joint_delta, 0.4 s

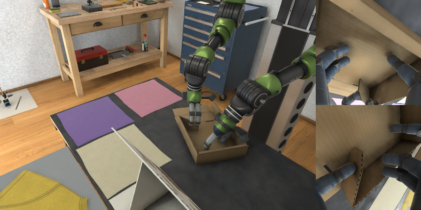R joints -27 9 68 -2 -81 -29, 490 34 41, 32 49 -81, 45 68 58, 40, tips 0 -29 130, 12 28 131, -12 28 131. L joints -7 -6 81 2 -34 -160, 468 135 22, 1 -25 -97, 99 14 -2, 64, tips 0 41 145, 12 -40 147, -12 -40 146. Torso joints 821. Base. Camera 962 540 617, -43 -70 -58, -86 51 1

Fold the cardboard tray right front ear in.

R510454569500477499499t500500499i500500500m500500500 L498494481498539504503t500500500i500496503m500500500 T499
